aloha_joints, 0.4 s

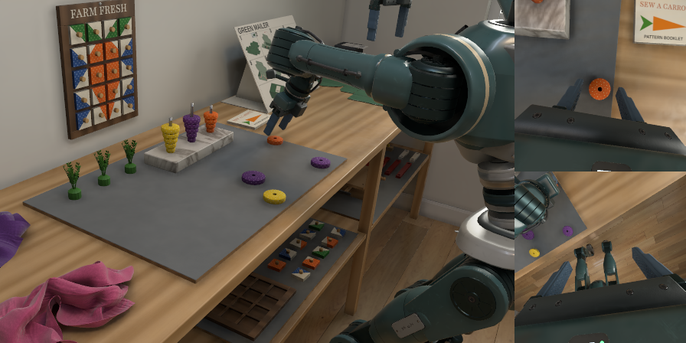R joints 129 35 -100 101 -56 97 -115, 396 -130 1143, 0 0 -100, 0 -100 0, 110. L joints 92 7 -112 70 -107 64 80, 603 27 856, 42 7 -90, 16 -99 -1, 61. Torso joints 362. Base. Camera -383 1031 1366, 66 -63 -42, -67 -74 6
[1.606, 0.127, -1.948, 1.222, -1.865, 1.124, 1.400, 0.55, 2.256, 0.617, -1.737, 1.764, -0.981, 1.700, -2.002, 1.00, 0.362, 0.000, 0.000, 0.000]

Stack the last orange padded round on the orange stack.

[1.599, 0.120, -1.950, 1.217, -1.869, 1.121, 1.399, 0.55, 2.255, 0.617, -1.737, 1.765, -0.981, 1.700, -2.002, 1.00, 0.362, 0.000, 0.000, 0.000]
